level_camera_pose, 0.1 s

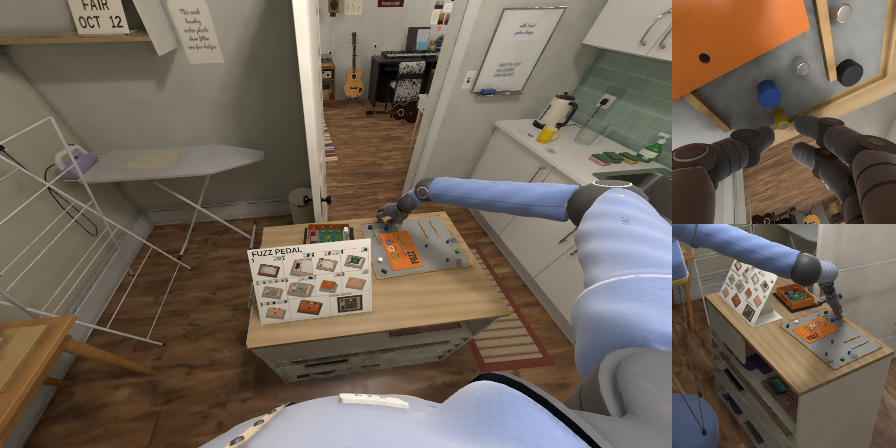R 256 824 807, -13 86 49, -92 -29 26, 17, tips 0 -21 177, 15 19 178, -15 19 178. Base. Camera 869, 0 73 68, 100 0 0
R564706452487586549408471526017t500500500i500500500m500500500 B500500500

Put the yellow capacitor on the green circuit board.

R564709452486586549408471526017m500500501
